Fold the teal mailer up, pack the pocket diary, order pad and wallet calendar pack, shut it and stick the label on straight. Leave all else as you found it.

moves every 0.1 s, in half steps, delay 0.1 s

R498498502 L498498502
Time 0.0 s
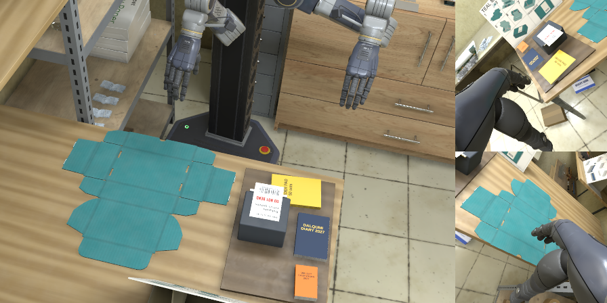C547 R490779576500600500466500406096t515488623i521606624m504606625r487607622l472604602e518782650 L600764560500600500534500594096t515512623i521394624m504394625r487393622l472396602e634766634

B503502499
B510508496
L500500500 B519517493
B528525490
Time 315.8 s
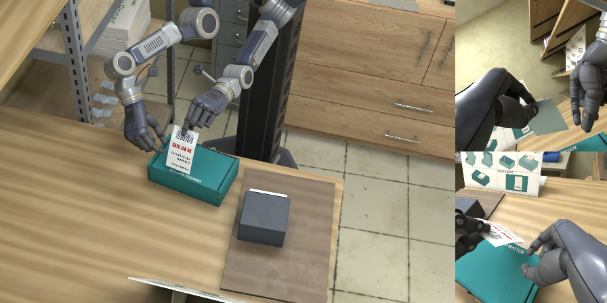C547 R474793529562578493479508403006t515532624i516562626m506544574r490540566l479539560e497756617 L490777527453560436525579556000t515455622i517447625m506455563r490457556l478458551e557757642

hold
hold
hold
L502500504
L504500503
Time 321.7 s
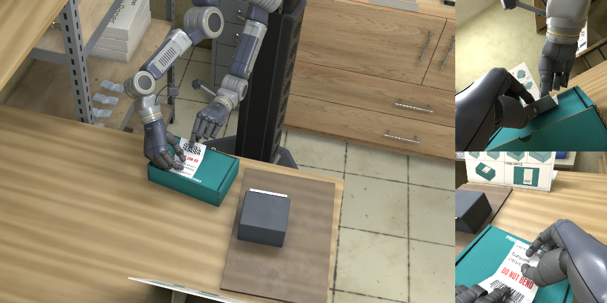C547 R487804524562578492479507403005t515532624i517560625m506544574r490540566l479539560e500756619 L495802539461561431519579559000t516455623i516447625m506455563r490457556l478458551e545748646

Rt501506499i500495499m500500498r500500498l500500498
Rt501512497i501489497m500500497r500500497 Lt504481492i506527485
Rt500498501i499503501m500499500r500500501l500499500 Lt501493498i502510496
Ri498508502m500500502r500500502l500500501 Lt500501500i500499500
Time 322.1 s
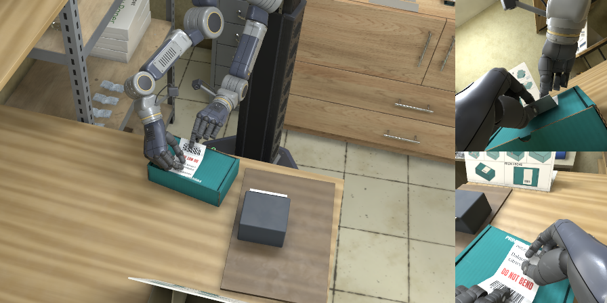C547 R487805524562578492479507403000t516539622i517552623m506544572r490540564l479539558e500757619 L495802539461561431519579559000t516456623i516447625m506455563r490457556l478458551e545748646

Rt498491502i497512503m500500502 Lt500502500i500498500
R502508504t497492502i497513503 Lt500503500i499497500
Rt497493501i497513503 Lt500504500i499496500
Rt497494501i497514503 Lt500508500i499495500m500500502r500502503l500501501
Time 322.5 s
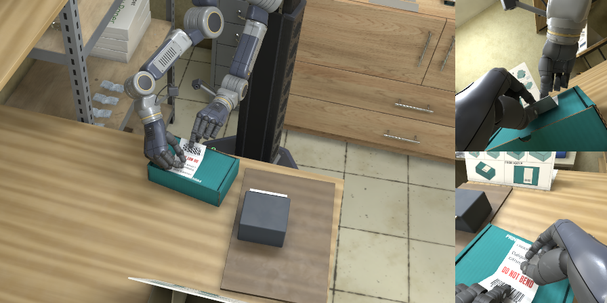C547 R487804524562578493479508403000t517534624i516555624m506544574r490540566l479539559e500756619 L495801539461561431519579559000t516459623i516444625m506455563r490457556l478458551e545748646

R500500500500500500500t497494501i497515503 Lt500510501m500501507r500502506l500502505
Rt497495501i497516503 Lt500510501i500497500m500501505r500501504l500501504
Rt499499500i497514503 Lt500508501m500503505r500501503l500501503
Rt501503499 Lm500501504r500500502l500500502
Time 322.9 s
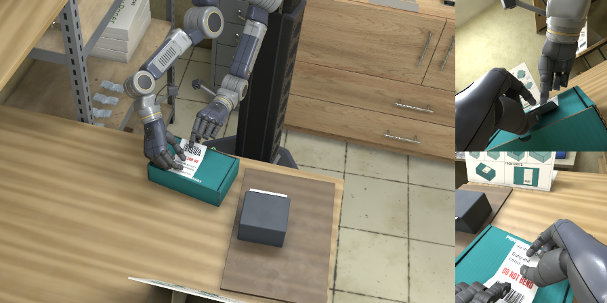C547 R487804524562578492479507403009t514528625i516561625m506544574r490540566l479539559e500756619 L495802539461561431519579559005t515468624i516439625m506456568r490459561l478460555e545748646

Rt501504499i497512502 Lt500503501
R502506502 Lt500501501r500500502l501500502
Lt500499501m500499502r500500502e490492497
Ri498510501 Lr500500502l501500502e479486495
